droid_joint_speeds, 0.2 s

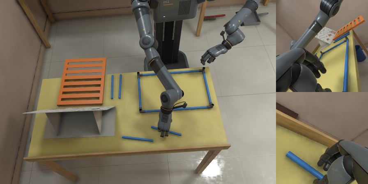R joints 71 13 -54 27 35 -57 58, 810 -158 804, -1 2 -100, 92 -38 -1, 29, tips 17 24 123, 26 70 125, 6 69 124, -13 40 67. L joints -8 82 -5 140 107 -31 -37, 425 146 881, 17 -39 -91, -37 83 -42, 35, tips 17 -21 123, 26 -72 124, 6 -72 125, -13 -40 67. Torso joints 568. Base. Camera 1275 -282 2051, -51 -1 -86, 9 99 -6

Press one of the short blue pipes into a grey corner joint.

[0.12, -0.14, -0.48, -0.40, 0.47, 0.28, 0.00, 0.70, 0.000, 0.000, 0.000, 0.000, 0.000, 0.000, 0.000, 0.000, 0.000, 0.000, 0.000, 0.000, 0.03, 0.00, -0.02, 0.00, -0.01, 0.00, 0.02, 0.64, 0.000, 0.000, 0.000, 0.000, 0.000, 0.000, 0.000, 0.000, 0.000, 0.000, 0.000, 0.000, -0.001, 0.000, 0.000, 0.00]
